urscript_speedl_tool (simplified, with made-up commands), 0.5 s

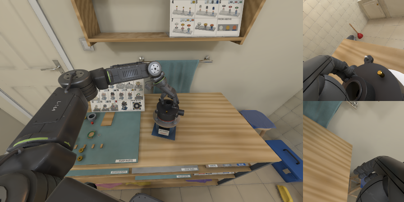R 477 230 146, 0 100 0, 31 0 95, 81, tips 13 -10 103, 18 89 104, 3 90 105, -11 90 102, -24 88 86. L 90 379 397, 0 100 -1, -94 0 34, 41, tips 12 -13 104, 20 -66 105, 5 -66 105, -9 -36 47, -18 -35 43. Base. Head 18 42. Camera 613, 0 67 74, 100 0 0

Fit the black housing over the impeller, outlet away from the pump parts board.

right: speedl(in_tool([0.000, 0.000, 0.000, 0.00, 0.00, 0.00]), a=5)
right: rq_move(0)
right: set_thumb([0.000, 0.000, 0.000])
right: set_index([0.000, 0.000, 0.000])
right: set_middle([0.000, 0.000, 0.000])
right: set_ring([0.000, 0.000, 0.000])
right: set_little([0.000, 0.000, 0.000])
left: speedl(in_tool([0.000, 0.000, 0.006, 0.00, 0.00, 0.00]), a=5)
left: rq_move(130)
left: set_thumb([-0.002, 0.036, 0.006])
left: set_index([0.002, -0.019, 0.002])
left: set_middle([0.000, -0.017, 0.004])
left: set_ring([0.000, 0.000, 0.000])
left: set_little([0.000, 0.000, 0.000])
set_base([0.000, 0.000, 0.000])
set_head([0.00, 0.00])
